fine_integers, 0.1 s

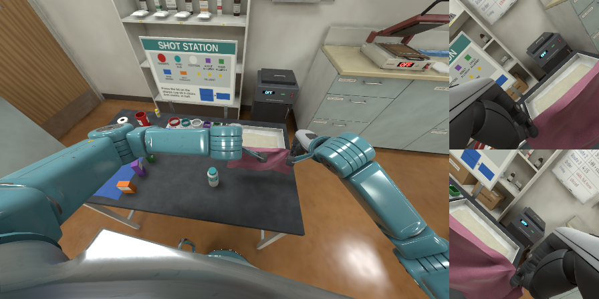R 483 -145 200, 17 1 -98, 98 8 17, 0, tips 11 51 119, 20 40 122, 4 57 123. L 465 56 200, 17 1 -99, -98 -9 -17, 0, tips 11 -49 120, 20 -39 121, 4 -58 124. Base. Camera 125 17 608, 61 14 -78, 22 -98 0
48307,-14508,19952,20439,22184,1945,0,1112,5128,11908,2010,3989,12153,426,5750,12335,46490,5616,19976,-22268,20297,-1748,0,1081,-4863,11967,2016,-3903,12115,438,-5823,12382,0,0,0

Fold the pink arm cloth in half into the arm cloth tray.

51479,-13909,20124,20211,21925,2484,0,1908,7103,10816,1831,2553,11298,465,5156,12074,49704,6245,20084,-21952,20010,-2276,0,1901,-6915,10863,1752,-2481,11262,468,-5010,12076,-3,8,0
